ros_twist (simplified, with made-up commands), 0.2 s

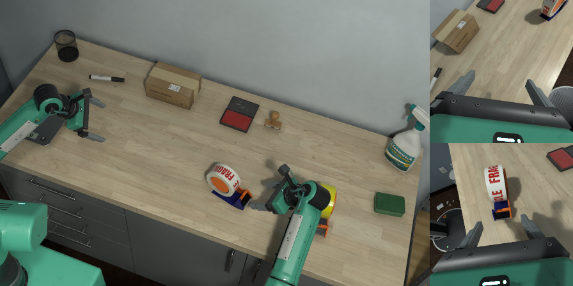R 652 -404 110, 16 68 -71, 97 -24 -1, 82. L 674 154 175, 42 -49 -76, -89 -40 -23, 110. Camera -157 -453 1475, 56 15 -81, 34 -94 6

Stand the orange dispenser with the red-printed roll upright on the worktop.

right_twist: {linear: {x: -0.006, y: -0.015, z: 0.051}, angular: {x: 0.00, y: 0.00, z: 0.00}}
right_gripper: {position: 0.082}
left_twist: {linear: {x: 0.000, y: 0.000, z: 0.000}, angular: {x: 0.00, y: 0.00, z: 0.00}}
left_gripper: {position: 0.110}
